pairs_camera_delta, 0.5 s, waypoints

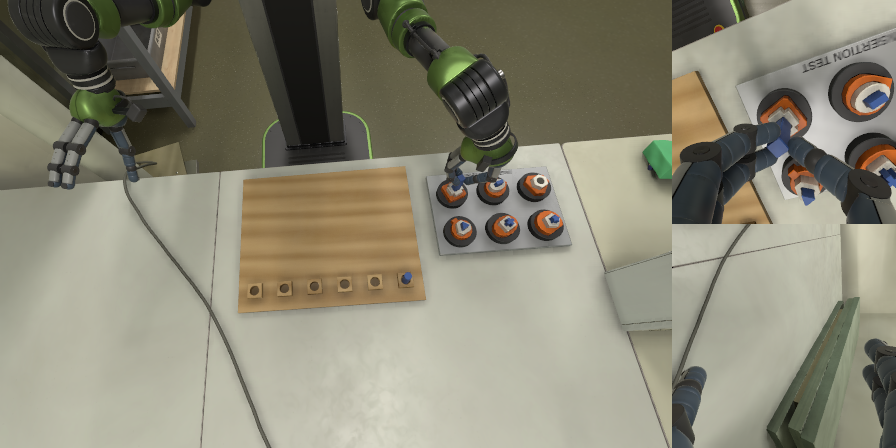R -407 -83 577, -12 97 20, -15 18 -97, 126, tips 0 -75 146, 12 74 147, -12 74 147. L 272 -98 705, 0 33 94, 93 34 -12, 6, tips 0 11 145, 12 -12 146, -12 -12 146. Base. Camera 742, -6 -35 -93

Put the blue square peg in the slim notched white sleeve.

R: position x=+0 y=+0 z=+0 index index_x=+0 index_y=+0 index_z=+0 middle middle_x=+0 middle_y=+0 middle_z=+0 | L: position x=+2 y=+8 z=+20 rotation rx=-0.1 ry=+0.0 rz=+0.0 grip=-6 thumb thumb_x=+0 thumb_y=-8 thumb_z=-3 index index_x=+0 index_y=+6 index_z=-2 middle middle_x=+0 middle_y=+6 middle_z=-2 | base forward=+0 left=+0 turn_left=+0.0
